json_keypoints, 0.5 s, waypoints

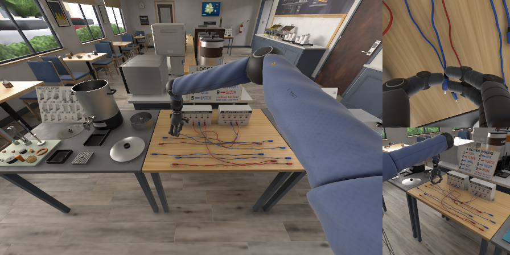R 853 100 62, 1 5 -100, -90 43 2, 3, tips 0 -15 158, 15 7 160, -15 12 160. Base. Camera 143 -2 710, 77 0 -64, 0 -100 0
{"arm": {"points": [851.8, 93.9, 181.5, 862.7, 94.9, 61.5, 842.3, 104.6, 61.8], "thumb": [0.0, -15.4, 158.4], "index": [15.2, 7.0, 160.4], "middle": [-15.2, 12.4, 160.2]}, "base": [0.0, 0.0, 0.000]}

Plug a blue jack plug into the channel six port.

{"arm": {"points": [893.3, 51.4, 197.5, 902.3, 45.3, 77.5, 894.1, 64.0, 77.7], "thumb": [0.0, -4.3, 152.5], "index": [15.2, -1.9, 155.5], "middle": [-15.2, 3.2, 155.4]}, "base": [0.2, 0.6, 0.000]}
